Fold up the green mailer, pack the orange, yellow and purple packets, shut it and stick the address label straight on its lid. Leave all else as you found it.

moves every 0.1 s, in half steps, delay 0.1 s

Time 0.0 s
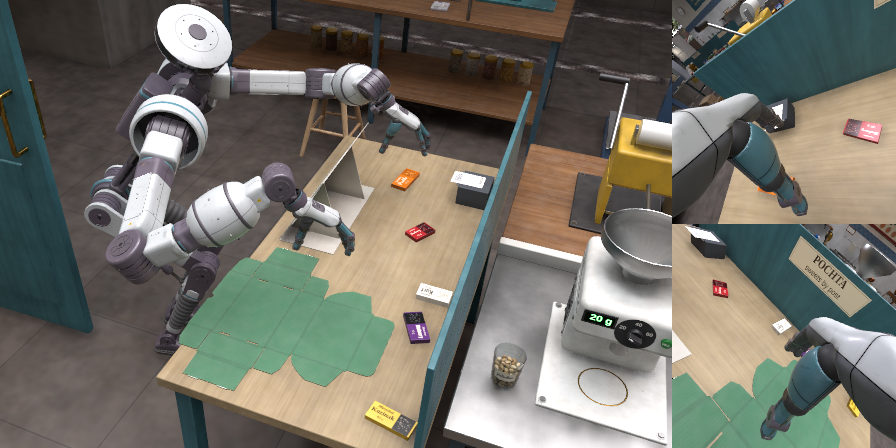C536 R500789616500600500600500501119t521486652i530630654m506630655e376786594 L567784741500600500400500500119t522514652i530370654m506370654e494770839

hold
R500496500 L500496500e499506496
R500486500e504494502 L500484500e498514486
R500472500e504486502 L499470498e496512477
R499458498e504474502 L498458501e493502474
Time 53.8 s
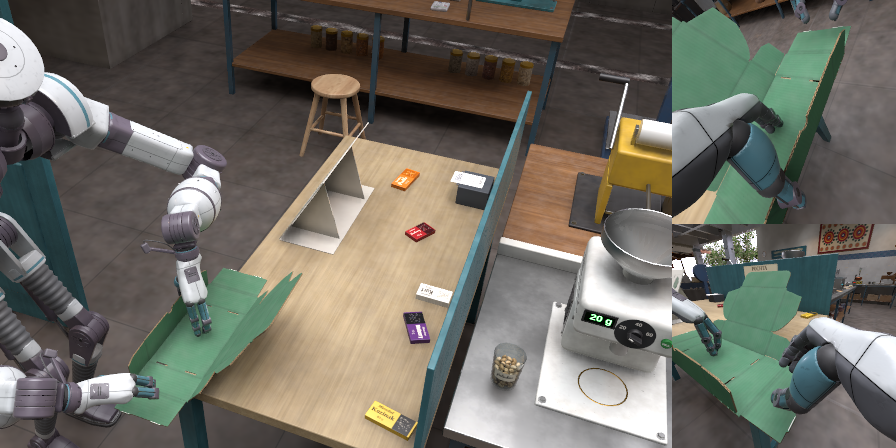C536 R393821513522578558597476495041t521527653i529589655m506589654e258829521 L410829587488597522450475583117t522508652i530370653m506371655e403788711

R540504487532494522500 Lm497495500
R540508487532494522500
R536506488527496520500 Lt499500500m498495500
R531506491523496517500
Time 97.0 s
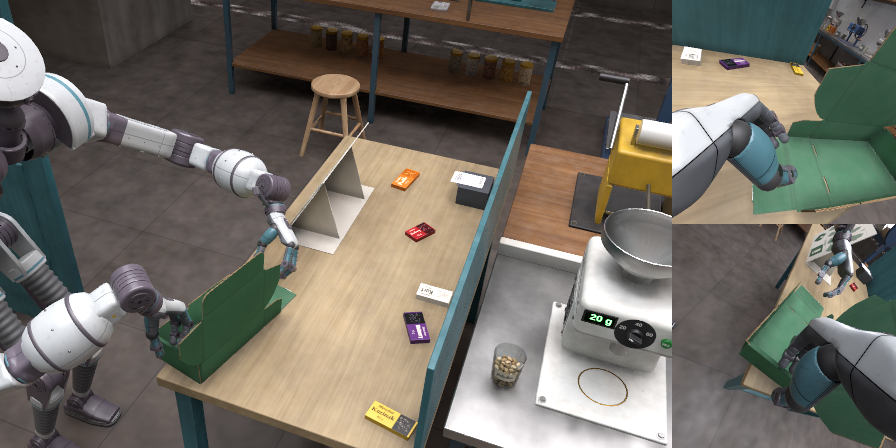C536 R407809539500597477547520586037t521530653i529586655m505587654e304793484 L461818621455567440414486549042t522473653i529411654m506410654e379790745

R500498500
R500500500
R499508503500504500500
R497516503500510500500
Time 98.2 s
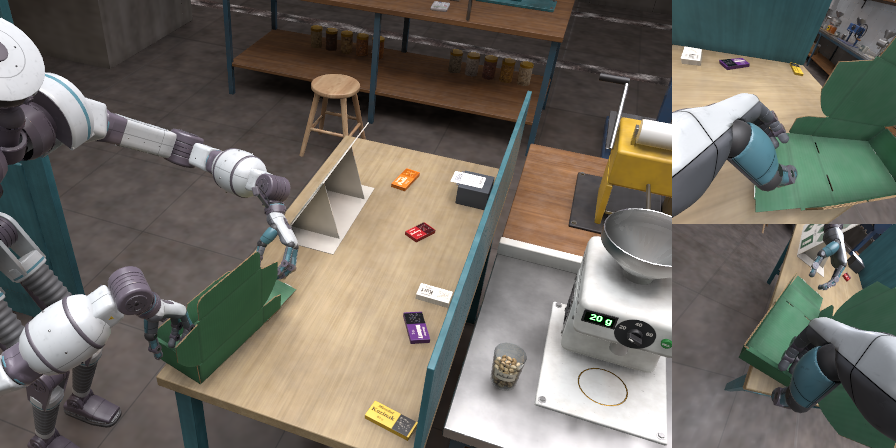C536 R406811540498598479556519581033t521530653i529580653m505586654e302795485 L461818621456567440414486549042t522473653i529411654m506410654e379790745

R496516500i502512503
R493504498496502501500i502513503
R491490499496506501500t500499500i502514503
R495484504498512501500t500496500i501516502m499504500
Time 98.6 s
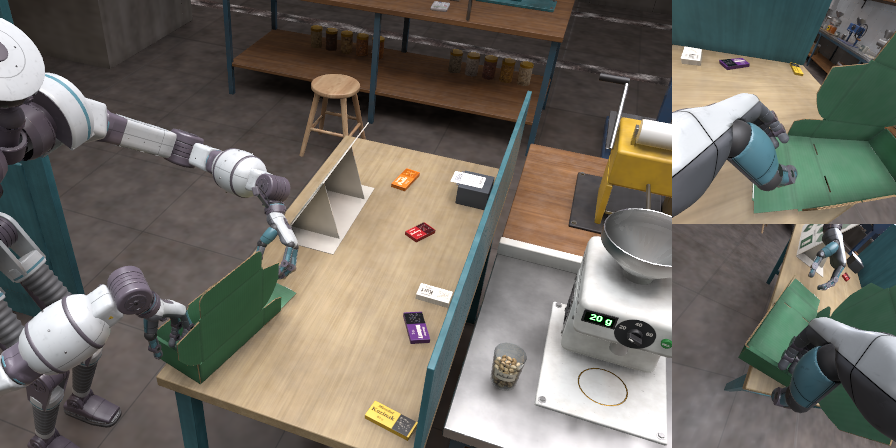C536 R405811540498598478556519580036t521530653i530584655m506587655e302795484 L461818621456567440414486549042t522473653i529411654m506410654e379790745

R500482511501520497500i500513500
R506486515503530497500t500497500i499500499
R511494517505536496500i499493499
R512498519504538494500i499492499
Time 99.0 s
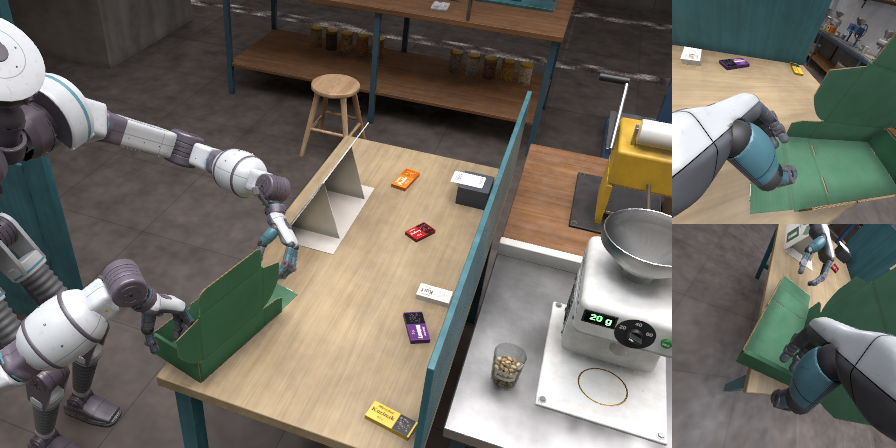C536 R405808541495598480567518572048t521526653i531599656m505591655e302796485 L461818621456567440414486549042t522473653i529411654m506410654e379790745

R512500519506538493500
R512500519506536493500
R512500519504536494500
R510500520504538494500i500499500e502530529
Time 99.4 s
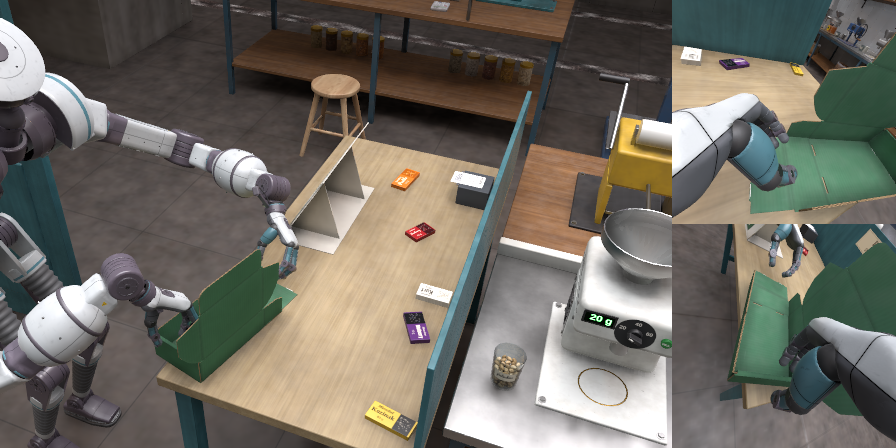C536 R408807545494599485585512552045t521526653i530591655m505591655e302800489 L461818621456567440414486549042t522473653i529411654m506410654e379790745

R510500522503538492500
R510500520503538492500
R510500520504536494500
R512500519504536494500
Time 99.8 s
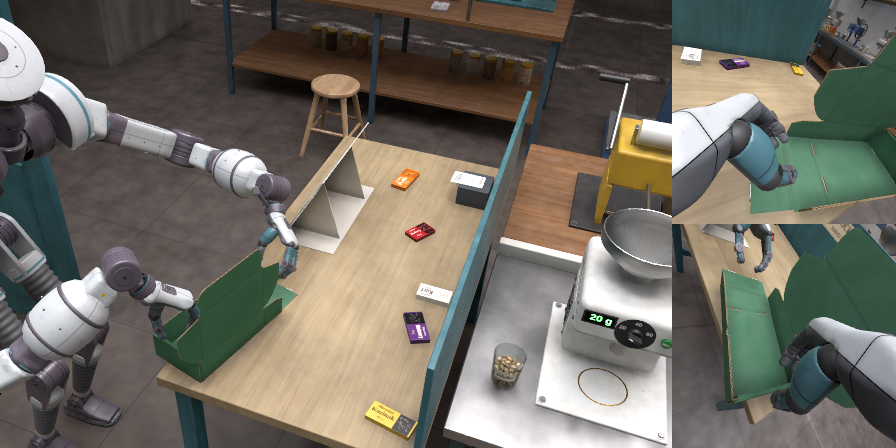C536 R410807550495599490596507527045t521526653i530591655m505591655e303806495 L461818621456567440414486549042t522473653i529411654m506410654e379790745

R512500519504538494500
R510500520504538494500
R510500522504538494500
R510500522504536494500
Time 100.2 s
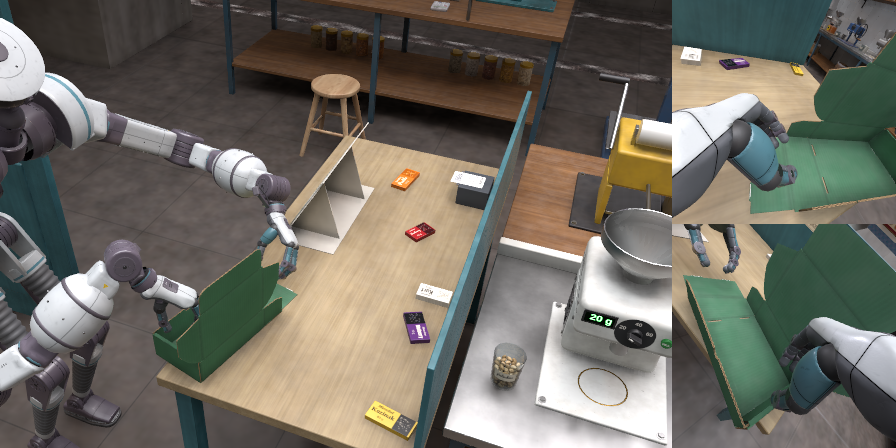C536 R412807554497600495600503500045t521526653i530591655m505591655e305811502 L461818621456567440414486549042t522473653i529411654m506410654e379790745

R510500522504536494500
R515504522504534494500
R521510528502530495500
R535528542501522497500
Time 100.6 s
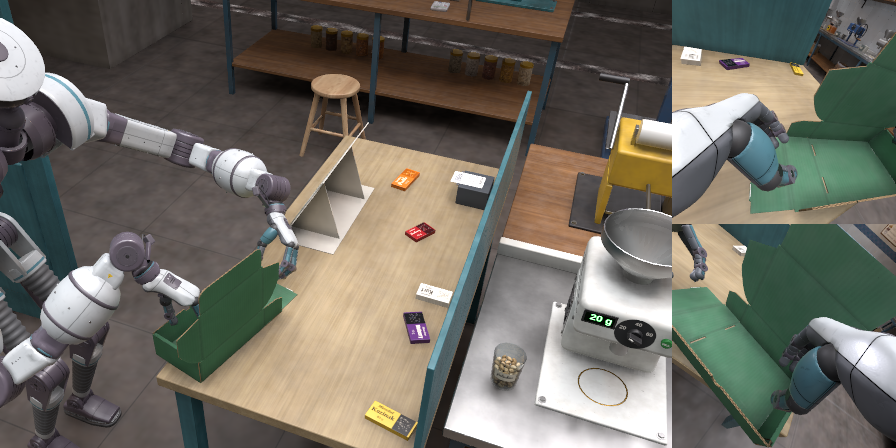C536 R415807559501600500596499472045t521526653i530591655m505591655e311818513 L461818621456567440414486549042t522473653i529411654m506410654e379790745

R547542557501512502500
R553552572500508506500
R552552581501508508500e553510566
R549552589504508509500e553508572
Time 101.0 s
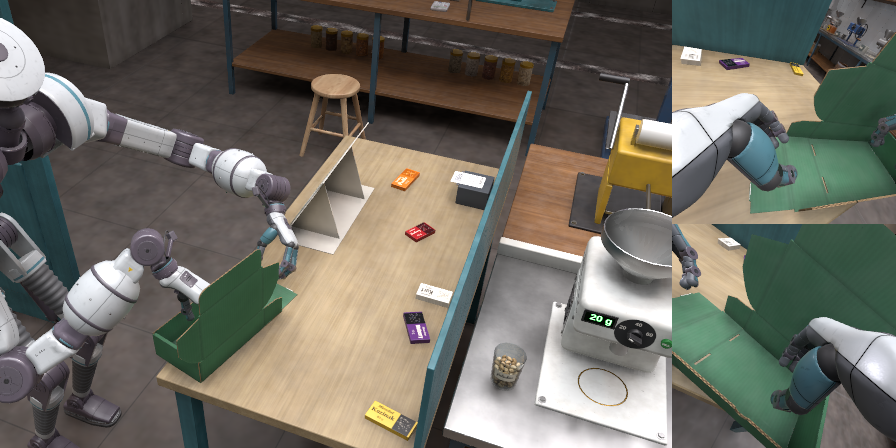C536 R425816571499600501593502462045t521526653i530591655m505591655e321821526 L461818621456567440414486549042t522473653i529411654m506410654e379790745

R543548586504508511500e555496556
R528538575504506509500e549486528
R514526559502506506500e537480503
R492514541e521482488
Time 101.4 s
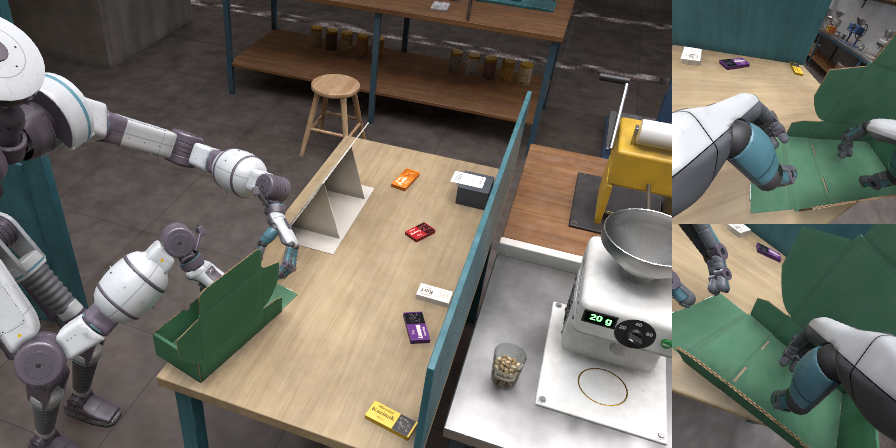C536 R432825588491600503590509458045t521526653i530591655m505591655e331818534 L461818621455567440414486549042t522473653i529411654m506410654e379790745

R476506528e502492489
R469500520e490504495
R468500523e488510507
R468500523e490510508
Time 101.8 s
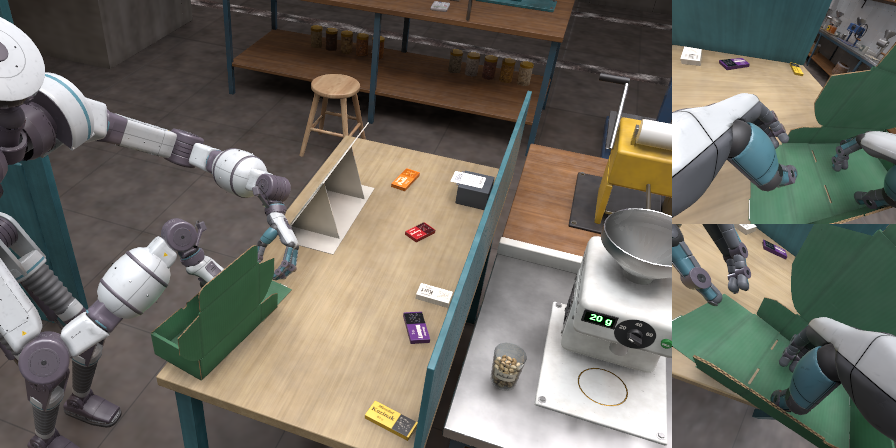C536 R427826594491600504590510457045t521526653i530591655m505591655e330818533 L461818620456567440414486549042t522473653i529411654m506410654e379790745

R472500521
R478500510
R487500494499498498500
R491500460496494491500
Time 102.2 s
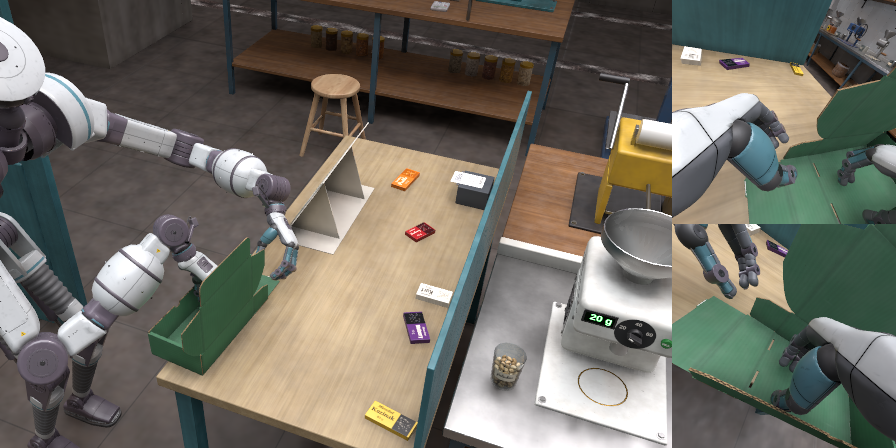C536 R423826597491600504590510457045t521526653i530591655m505591655e329820533 L461818621455567440414486549042t522473653i529411654m506410654e379790745

R490502429494492483500
R485502403491490478500
R478504393492486473500e398494406
R475504390491486471500e384488403
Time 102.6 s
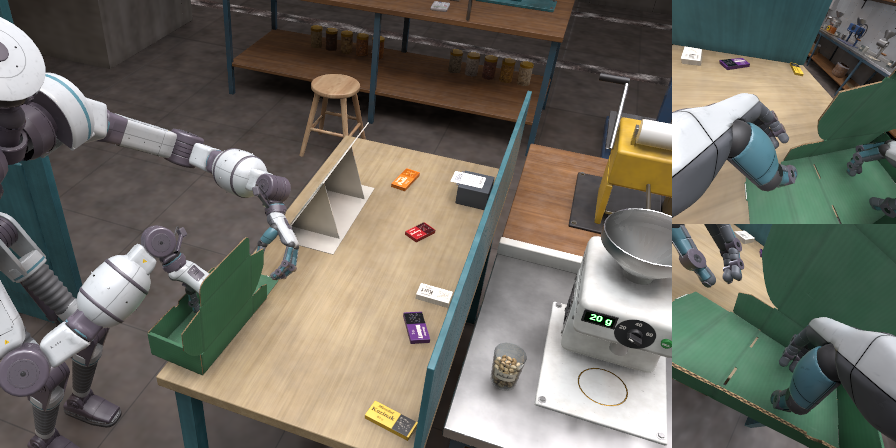C536 R421826585502600500592498461045t521526653i530591655m505591655e319819521 L461818621456567440414486549042t522473653i529411654m506410654e379790745

R477504389489486472500e381476402
R481504394490486474500e388462408
R486504402491488476500e399460419
R500504427495492482500e434468444
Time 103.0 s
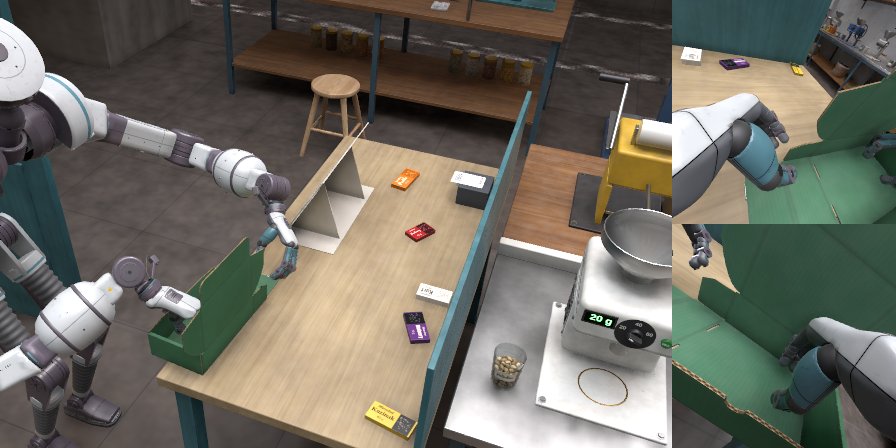C536 R417827560523597493593476473045t521526653i530591655m505591655e291812498 L461818621456567440414486549042t522473653i529411654m506410654e379790745

R515502454498496490500
R521500477499498496500
R516500496500498500500
R503496520502496510500m501500499
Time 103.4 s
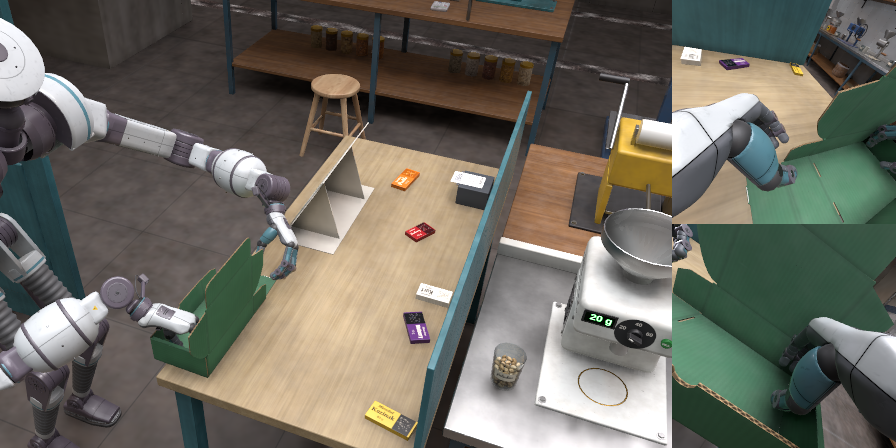C536 R419827551530595492592469477045t521526653i530590655m505591655e287810494 L461818621456567440414486549042t522473653i529411654m506410654e379790745

R495492543505492518500
R494488564506488526500
R498488574508484531500e581494521
R503486570508486531500e583492522
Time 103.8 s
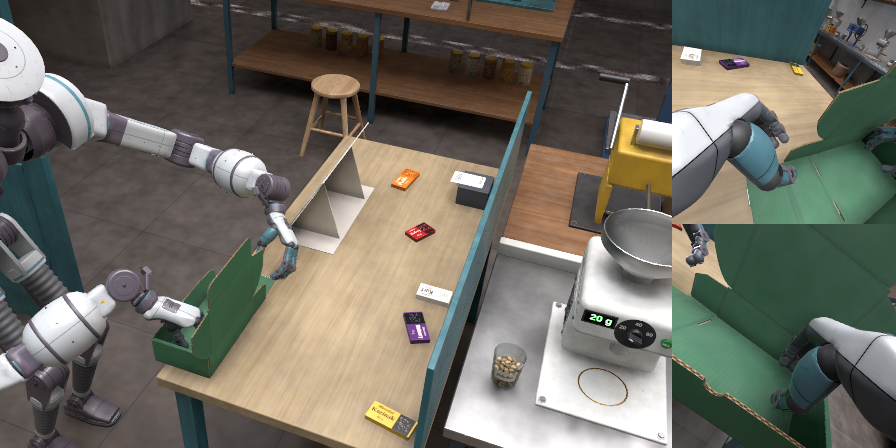C536 R419826559520598496596480481045t521526653i530590655m506591654e295810496 L461818620456567440414486549042t522473653i529411654m506410654e379790745

R502488557505488526500
R501494536504492516500
hold
hold
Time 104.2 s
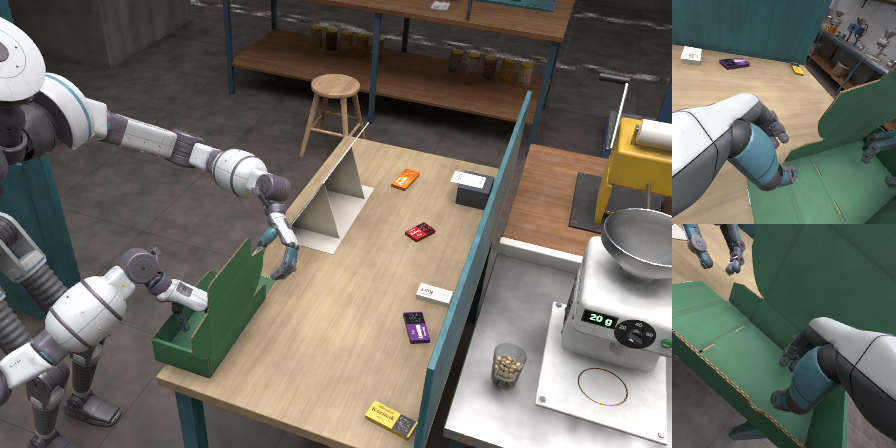C536 R418824571503600501599498489045t521526653i530590655m506591654e309809500 L461818621455567440414486549042t522473653i529411654m506410654e379790745

hold
hold
R500500500
R500502500t500497500i500503500m499503501
R502504499t500493500i500507500m499506501
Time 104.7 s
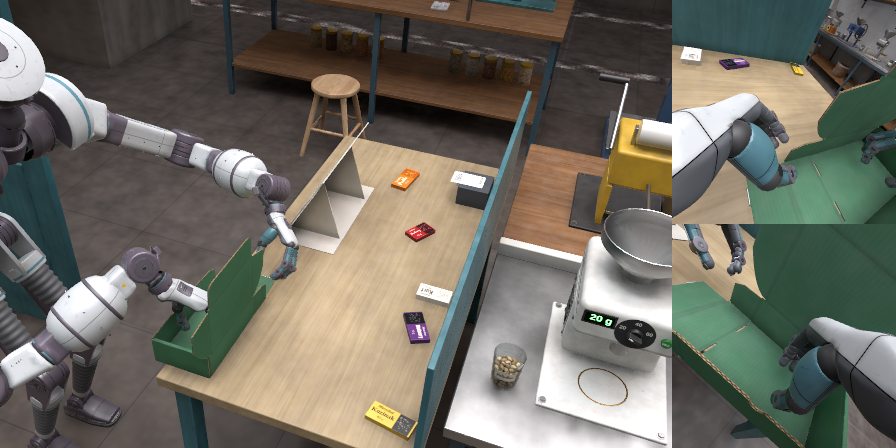C536 R418824571502600501599498489045t521525653i530591655m506591654e309809500 L461818621456567440414486549042t522473653i529411654m506410654e379790745

R502508499t500490500i500510500m500509500
R504510500t500489500i500510500m500511500
R504510500500498500500t500490500i500509500m500510500
R504510500m500506500
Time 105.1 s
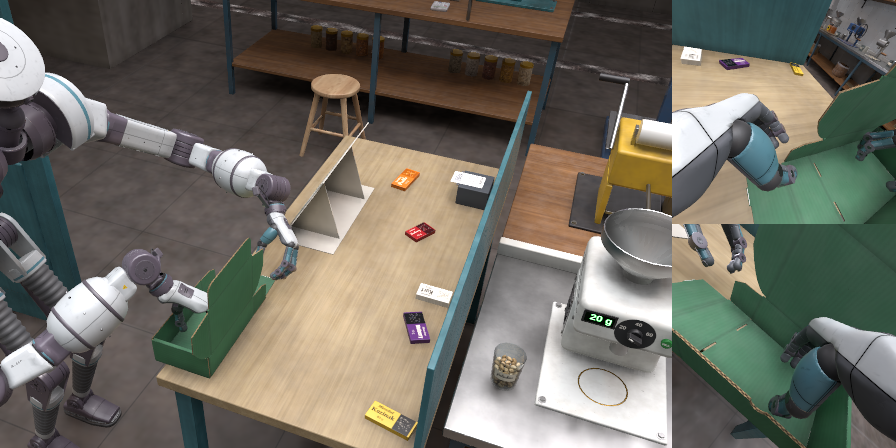C536 R419826571502600501599498489067t521514653i530602655m506602655e308809501 L461818621456567440414486549042t522473653i529411654m506410654e379790745

R504510500
R504512500
R506510500
R504512500
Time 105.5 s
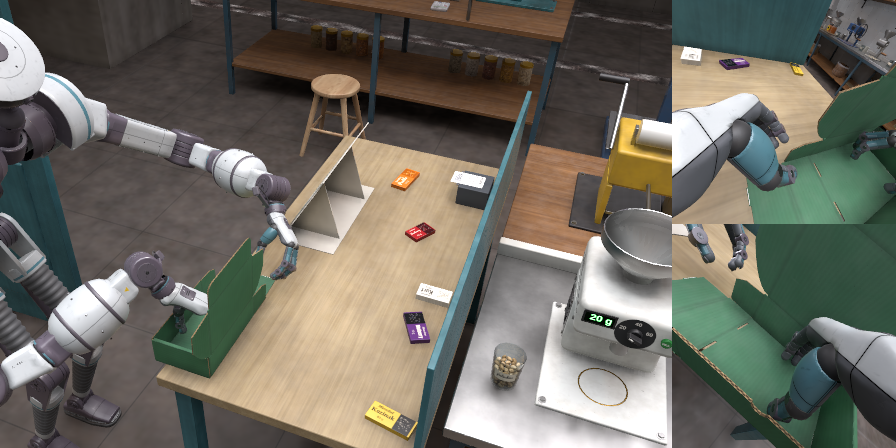C536 R420828571502600501599498490076t521510653i530606655m506606655e308810501 L461818621456567440414486549042t522473653i529411654m506410654e379790745

R504514500500498500500
R503518501
R500522500
R500524500
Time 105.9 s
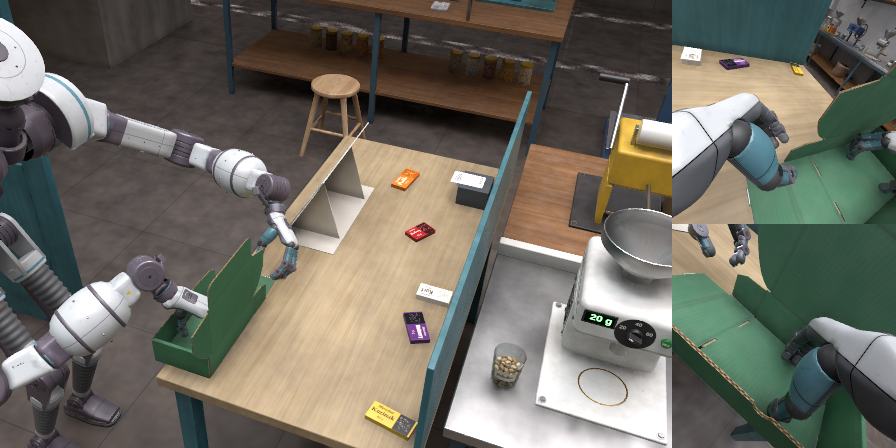C536 R421831571502600501600498491076t521510653i530606655m506606655e308810502 L461818621456567440414486549042t522473653i529411654m506410654e379790745

R500518500
hold
R498518501t501501500
hold
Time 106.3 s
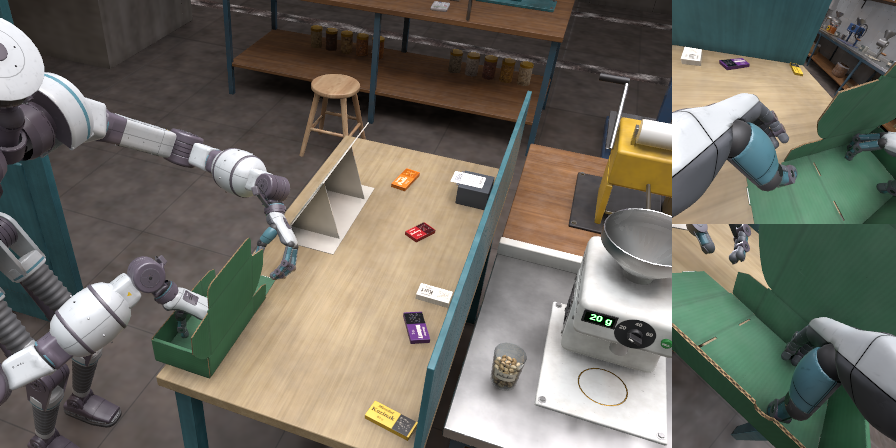C536 R421832571501600501600499491076t521509653i530606655m506606654e308811502 L461818621456567440414486549042t522473653i529411654m506410654e379790745

hold
R493518494
R489518487
R486518480
R484518476
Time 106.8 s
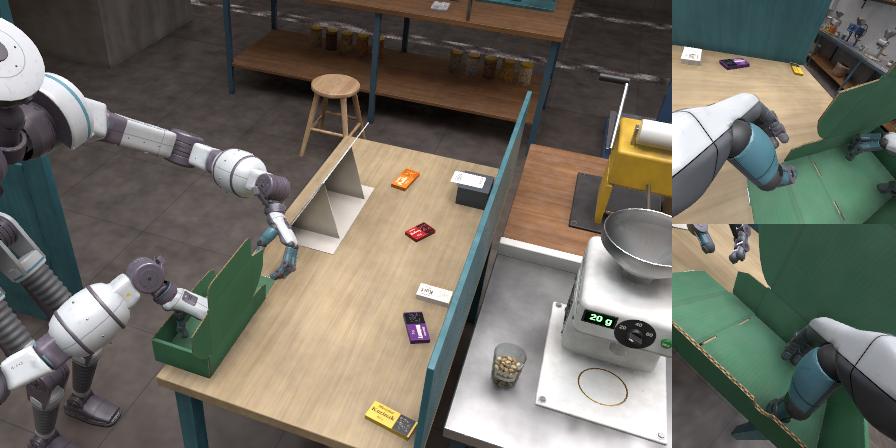C536 R420832570501600501600499491075t523511653i530606655m506607654e307810501 L461818621456567440414486549042t522473653i529411654m506410654e379790745

R484518474t496497500
R485518478t495497500
Rt495497500
Rt494497500
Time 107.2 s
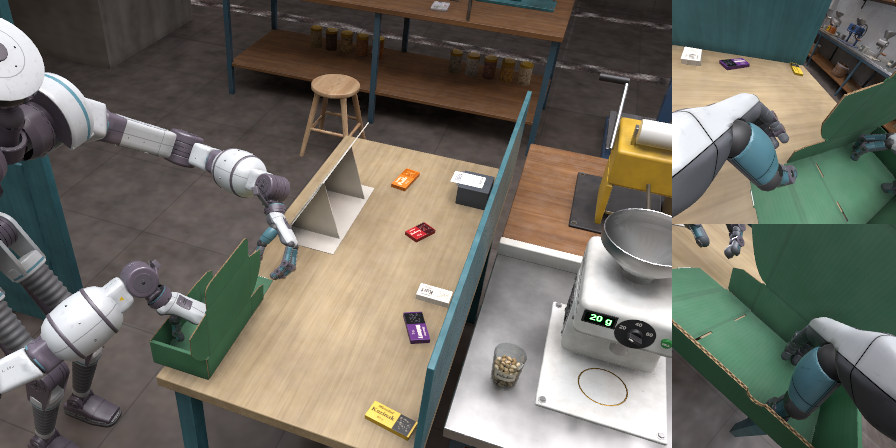C536 R417832566502600502600499491075t525511653i530606655m506607654e303809498 L461818621456567440414486549042t522473653i529411654m506410654e379790745

Rm499499501
R497518497t494497500
L505502496
Rt494497500 L525512482504500499500
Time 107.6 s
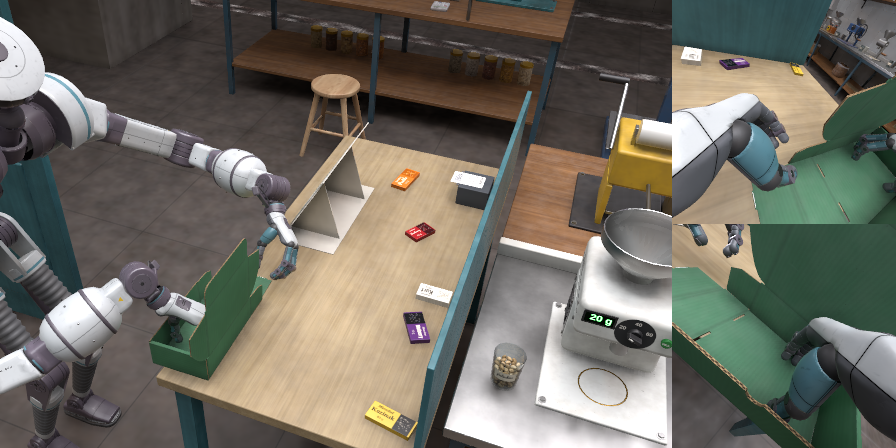C536 R417832566502600501600499491075t523510653i530606655m505606655e302809498 L461818621456567440414486549042t522473653i529411654m506410654e379790745

R497518497m500499500 L549524464507500495500
Rt494496500e493496494 L566534449509500495500
R499516496t493496500 L570540443509500495500
Rt493496499 L553540441500500500500
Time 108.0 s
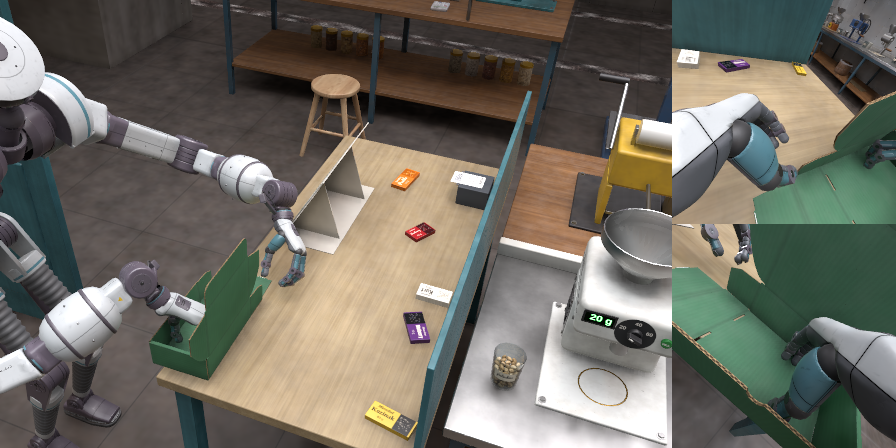C536 R417831566502600501600499490075t523511654i530606655m505606655e302809498 L469822615457570443414486548042t522473653i529411654m506411654e385793736

Rt493496499 L524536446489498506500
L488528464484496508500
L457520482482496509500
Rt495498500m501500501 L438514496480502510500
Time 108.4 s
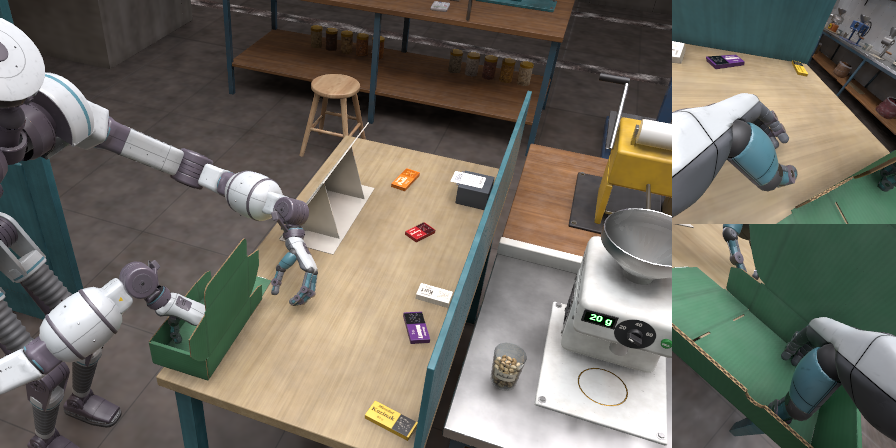C536 R417832566501600501600499491077t521509653i530606655m506606654e303809497 L474829604455565439414486549042t522473653i529411654m506411654e388798724

L433510498481508512500
Rt496498500 L441506490482516513500
L447506478482520513500
Rt502503500i500499500 L452506465483514513500
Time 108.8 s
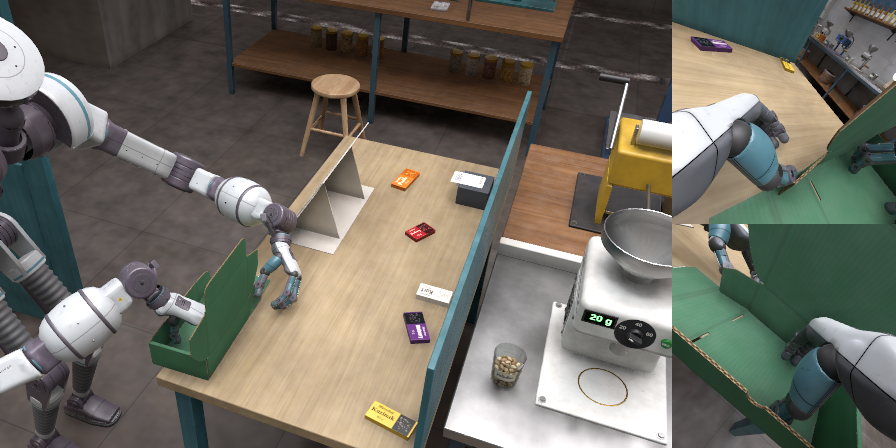C536 R417832566502600501600498491078t518508653i530606655m506605655e302809497 L461830603447553434417486555042t522473653i529411654m506411654e380804727

Rt504509500i500496500m499498500 L453506456486502509500
Rt504515500i500492500m499497500 L458504458492486507500t500502501
Rt504516500i500493500 L462504461495474504500e460516524
Rt503513500i500497500m500498500 L469504463499466503500
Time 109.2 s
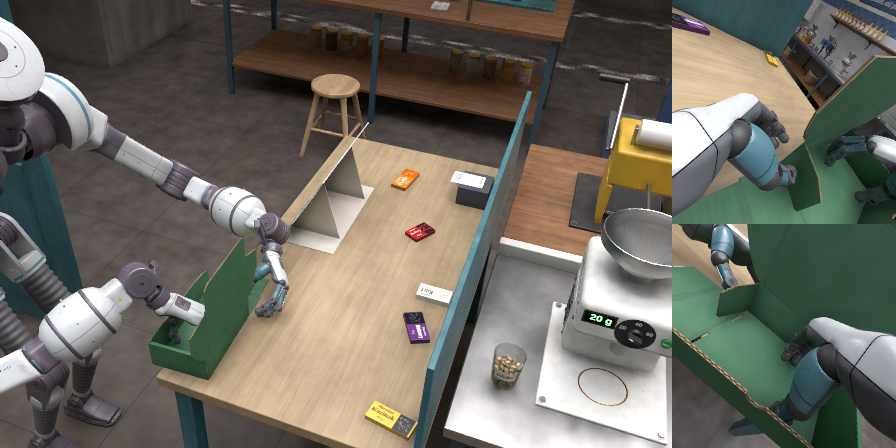C536 R417832566501600501600499491073t519509653i530601655m506604654e302808497 L450830594444543429418486556043t521474653i529411654m506411654e374810725

Rt502507500i500501500 L474504461501464504500
Rt502503500i500503500m500501500 L490502457501466504500
Rt502502500i500504500 L503502456501472504500t501499500
Rt502501500 L512502465501484502500
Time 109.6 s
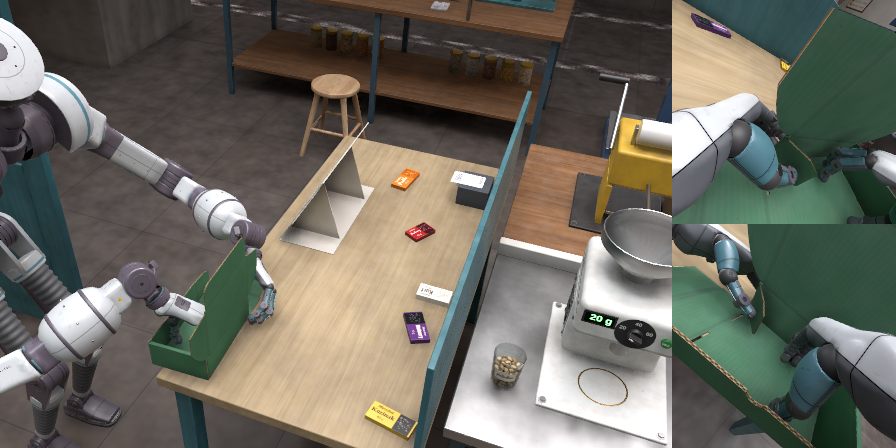C536 R417832566501600501600499491069t520513653i530600655m506604654e302808497 L447831587459542419409484538044t521475654i529411654m506411654e369812728

Rt502500500i500504500 L512502481
Rt502499500m500502500 L505502509499506498500
L496500534499514496500t502498499
Ri500503500 L499500558499516496500
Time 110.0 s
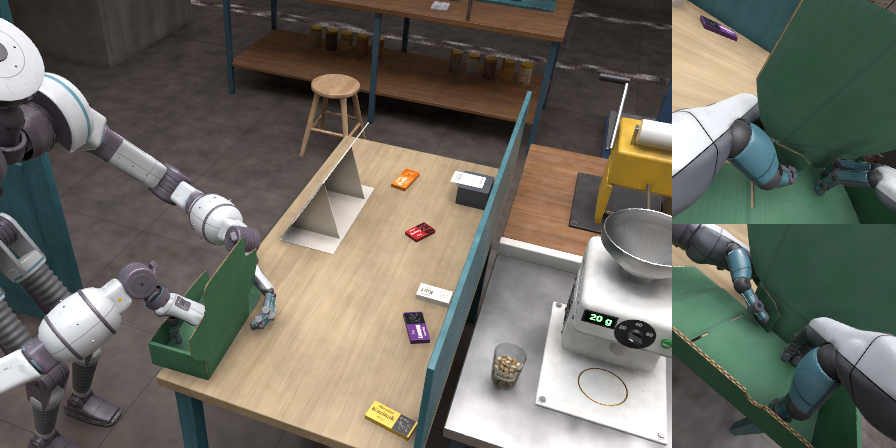C536 R417832565501600501600499491070t520512653i530602655m506604654e302808497 L448831583463542417407484533044t521475654i529411654m506411654e369813725

L504500573499514496500
Rt501499501 L522498586499510498500t500499500
L532498590t499500500
L536498585
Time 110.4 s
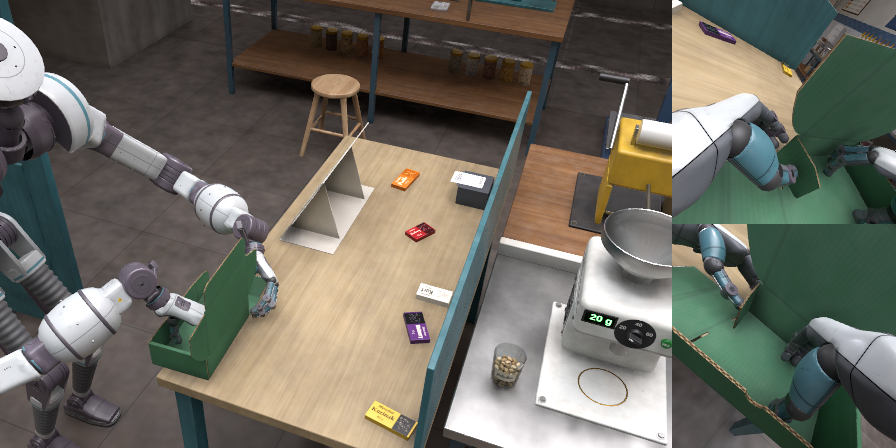C536 R417832565501600501600499491072t520512653i530604655m506605654e302808497 L449830597457543420410486541042t523473653i529411654m506411654e368808734

L531498571
L520498542
hold
L502502499
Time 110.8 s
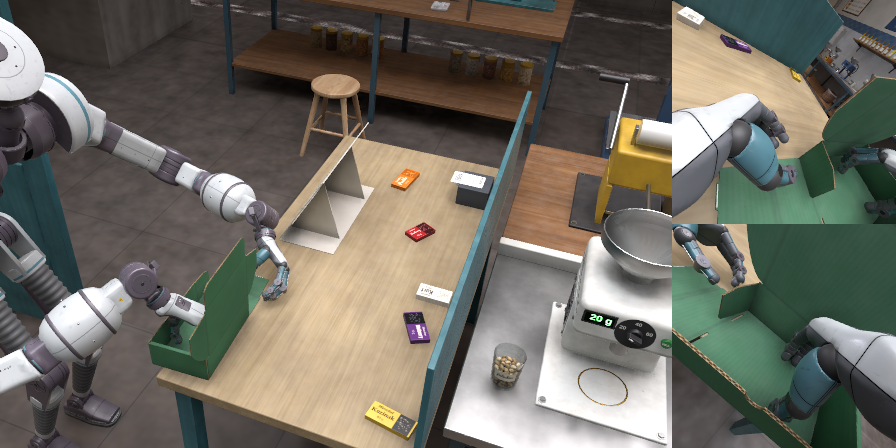C536 R417832566501600501600499491072t520512653i530604655m506605654e303808497 L455829612456542420410486542042t522473653i529411654m506411654e367805740

Ri500501500
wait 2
L502502499
L504504499
hold
L502502499
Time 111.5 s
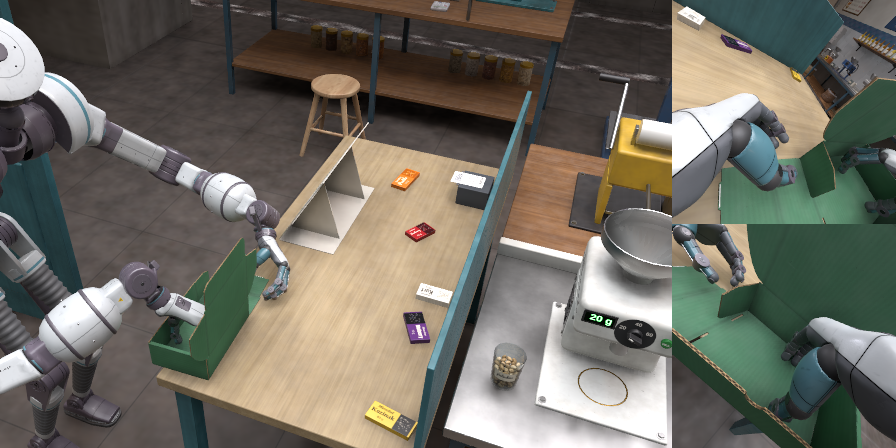C536 R417832566501600501600499491073t520512653i530604655m506605654e303808497 L455829612456542421410486542042t522473653i529411654m506411654e367805740

hold
hold
Le495508493
Le483528479
Le472546461
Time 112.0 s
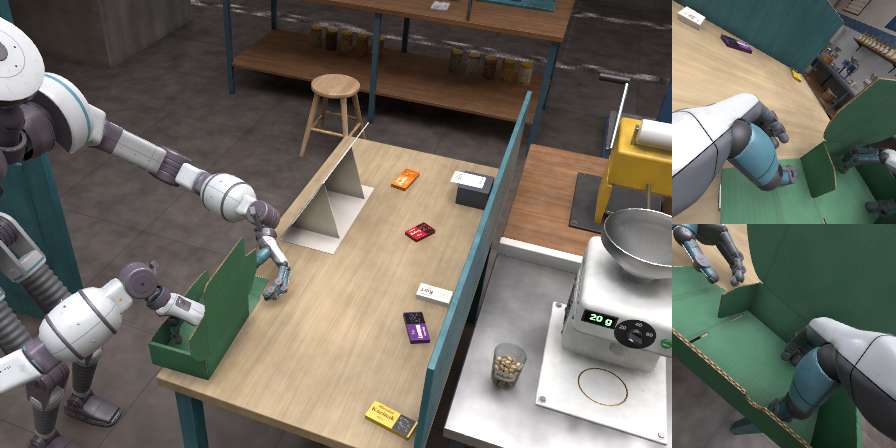C536 R417832566501600501600499491073t520512653i530604655m506605654e303808497 L455829612456542421410486542042t522473653i529411654m506411654e366807738

Le469552452
Le470550449
Le470550445
L502502499e471548440
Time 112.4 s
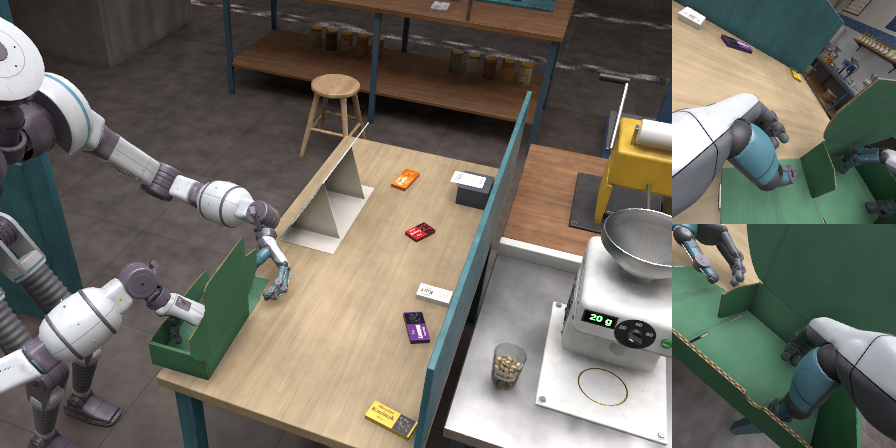C536 R417832566501600501600499491073t520512653i530605655m506605654e303808497 L455829612456542421410486542042t522473653i529411654m506411654e361815730

Le474546437
L504500499e475542435
Le476540430
L503500501e477536428
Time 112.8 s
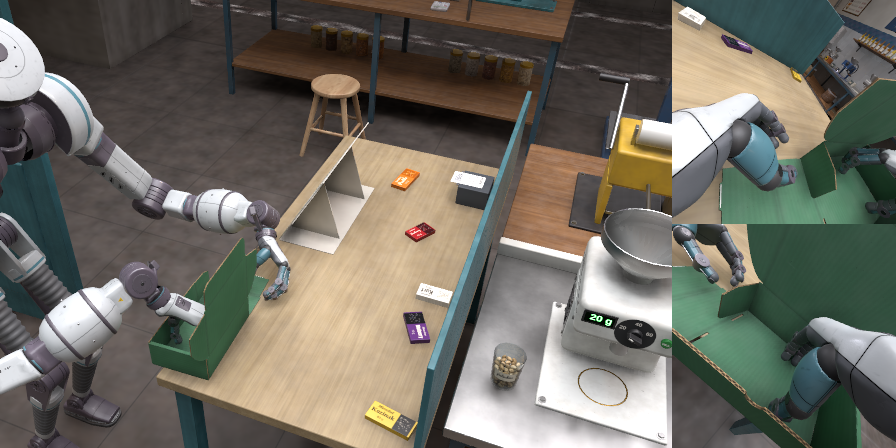C536 R417832566501600501600499491073t520512653i530605655m506605654e303808497 L455829612456542420410486542042t522473653i529411654m506411654e355825718

Le478534425
L502502499e482530424
Le485526420
L502502499e487522420
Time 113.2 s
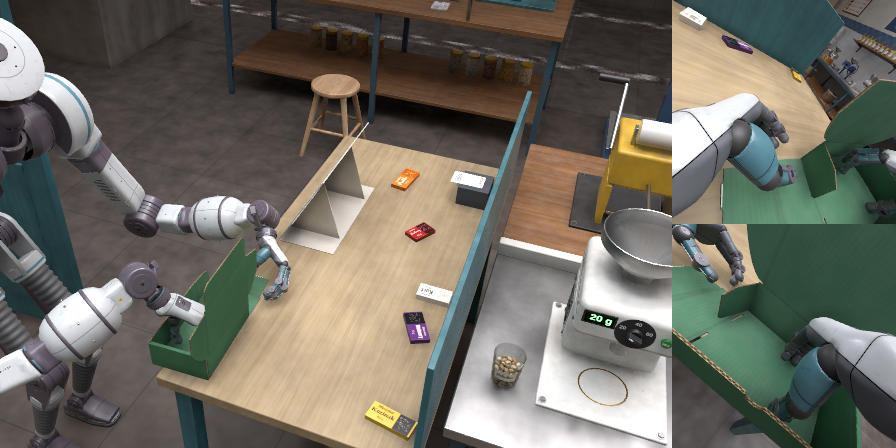C536 R417832566501600501600499491073t520512653i530605655m506605654e303808497 L455829612456542420410486542042t522473653i529411654m506411654e351832702

L502502499e489516427
Le494508457
hold
hold
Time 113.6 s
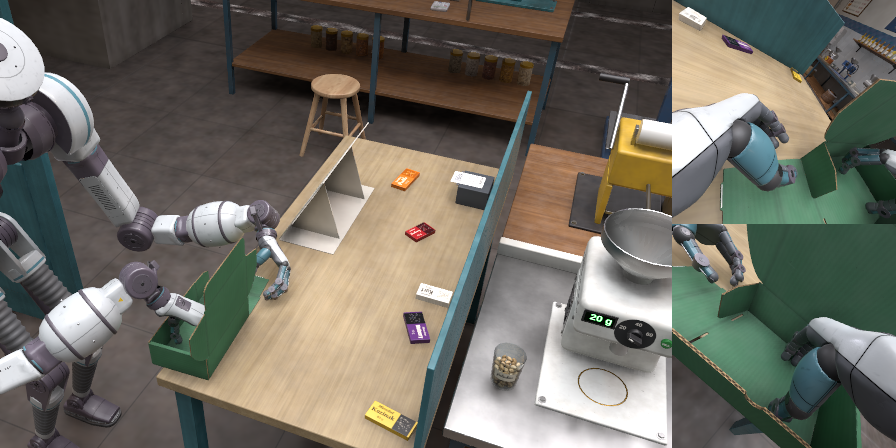C536 R417832565501600501600499491073t520512653i530605655m506605654e303808497 L455830612456542420410486542042t522473653i529411654m506411654e349835688

L502502499500500500500
hold
L499500503499498498500
L485498529497494493500
L467498555495490487500
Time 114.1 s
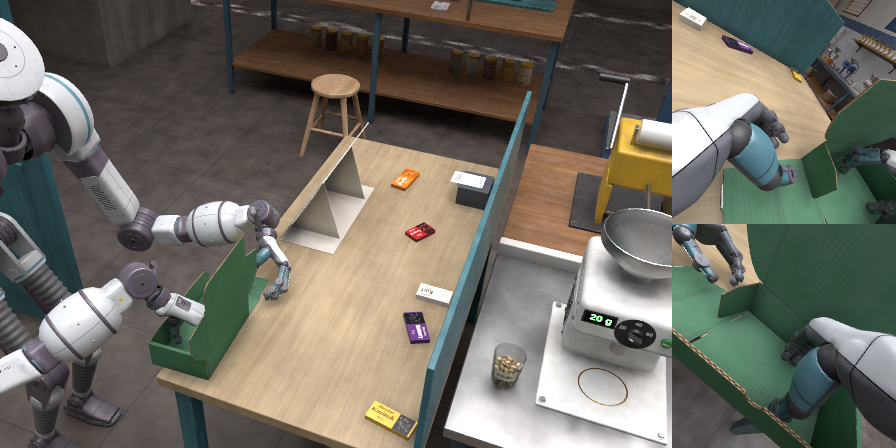C536 R417832565501600501600499491073t520512653i530605655m506605654e303808497 L455829612457542420410487542042t522473653i529411654m506411654e348835688

L445498568494488483500e409516554
L423498563493490481500e391512569
L406500551491494482500
L394500536491496482500
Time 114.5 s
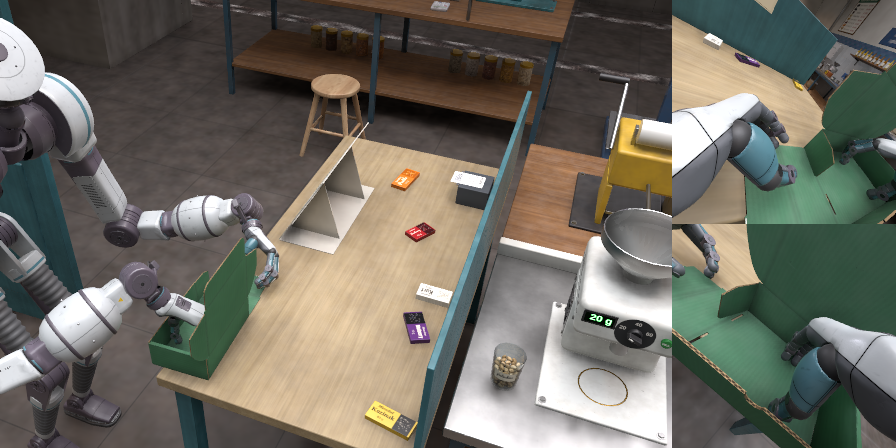C536 R417832565501600501600499491073t520511653i530605655m506605654e303808497 L443829626469543415406500534042t522473653i529411654m506411654e325839700

L389502529491498482500e369494550
L388502527494498483500e369486554
L390502531494498483500e370474558
L390502527492500484500e370470547
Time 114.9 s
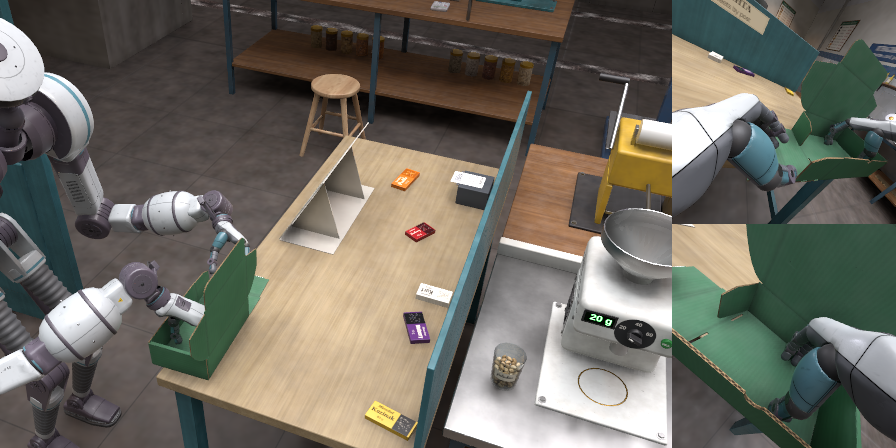C536 R417832565501600501600499491073t520511653i530605655m506605654e303808497 L423829632477543413406513532042t522473653i529411654m506411654e304838707

L399506515492500486500e383466540
L413510497493500488500e403466537
L446514469495500493500e444478517
L481518450497500497500e490490514
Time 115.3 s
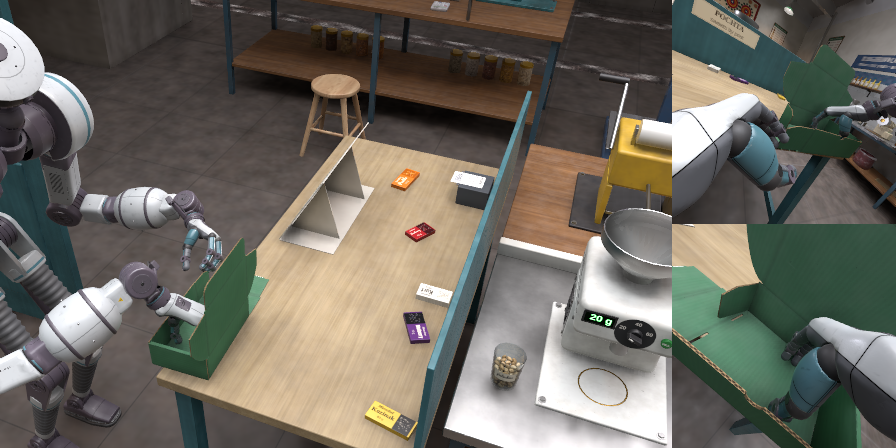C536 R417832565501600501600499491073t520512653i530605655m506605654e303808497 L403829635483542411407524529042t522473653i529411654m506411654e280831716

L519514444e537502518
L547510448e563514508
L555504447
L547502439
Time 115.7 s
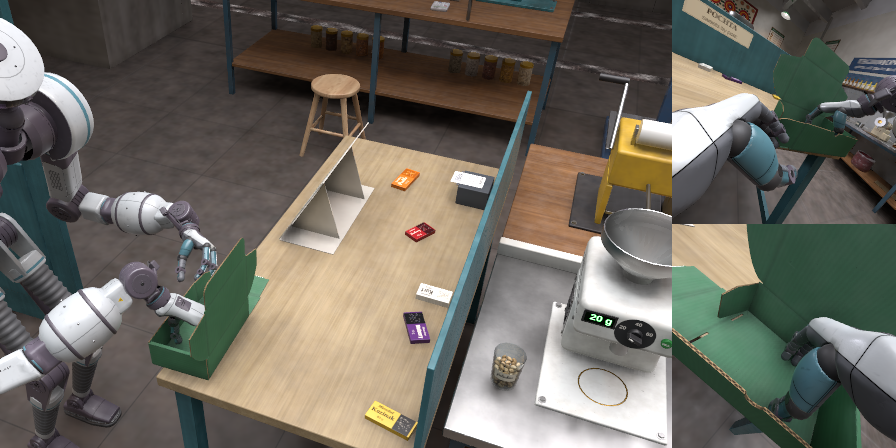C536 R417832566501600501600499491073t520512653i530605655m506605654e303808497 L406832624483541410408526529042t522473653i529411654m506411654e288832717

L531502430
L518500425
L506500421e524516463
L497502420i501497501e527508487
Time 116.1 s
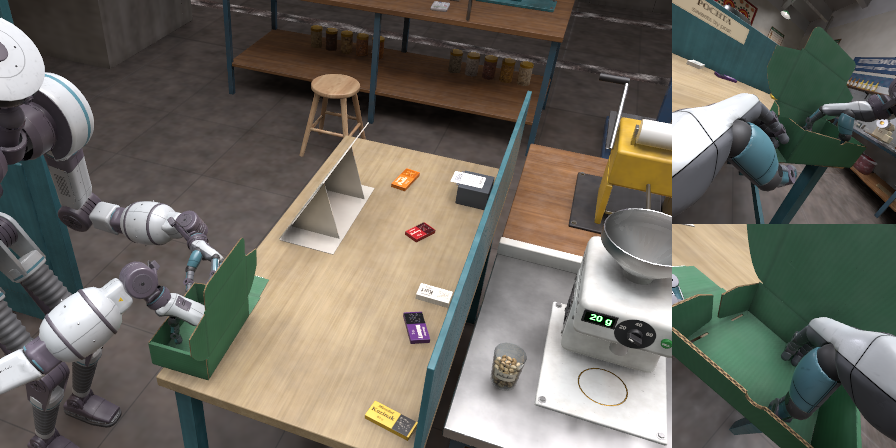C536 R417832566501600501600499491073t520511653i530605655m506605654e303808497 L411832609483541410408526529041t522473653i529413654m506411654e295836709

L483502432e511502494
L472502449
L473500469
L485500489
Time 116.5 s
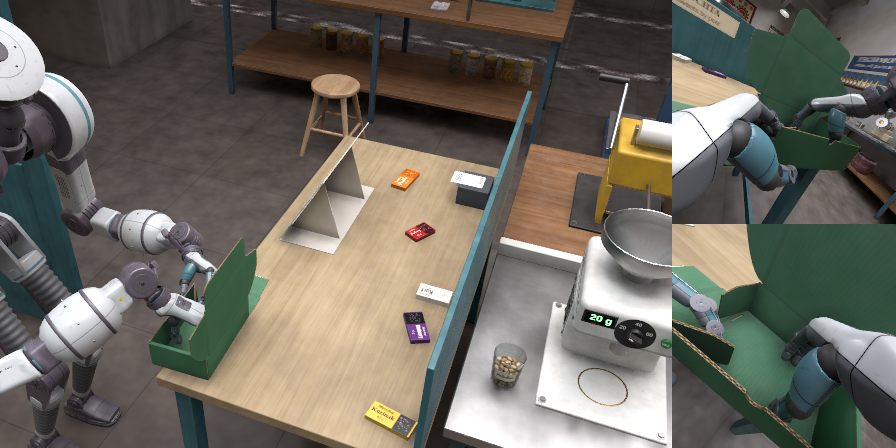C536 R417832565501600501600499491073t520511653i530605655m506605654e303808497 L407832596483541410408526529042t522473653i530410655m506411654e295837707

L510500515
L531502537
L542500561
L542500576i500501500
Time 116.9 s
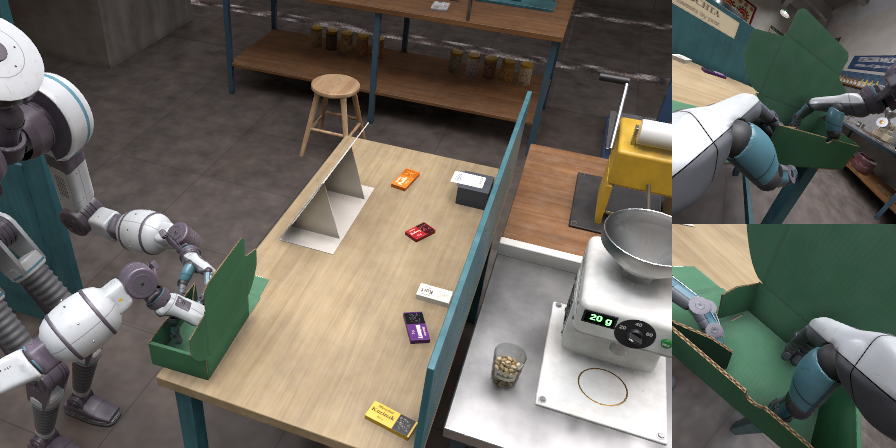C536 R417832565501600501600499491073t520512653i530605655m506605654e303808497 L409832599484541410408526529042t522473653i530410655m506411654e296836710

L539496590e517484549
L534492594t500502500i500499500m500498500e510482548
L524492585504500494500e504482544
L514496565508498486500m500499500
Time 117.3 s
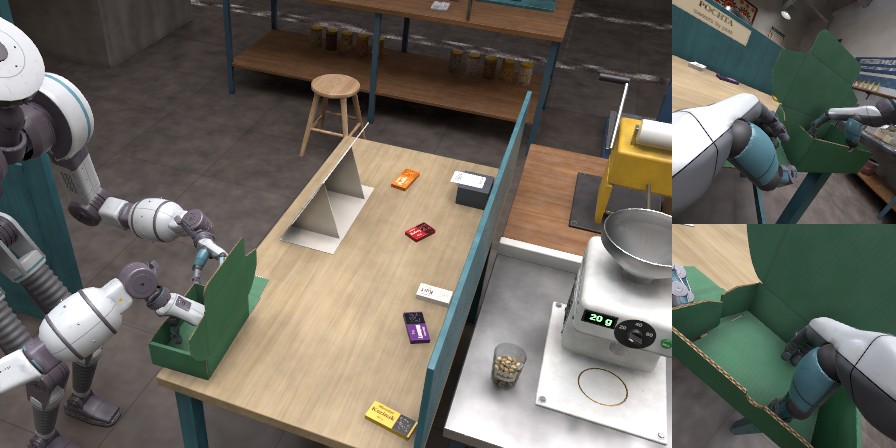C536 R417832565501600501600499491073t520511653i530605655m506605654e303808497 L417831617484541410408526529043t522473653i530410655m506410654e300833720

L502500538513496478500
L493500515517496472500
L489502506518496468500
L489502504520494467500
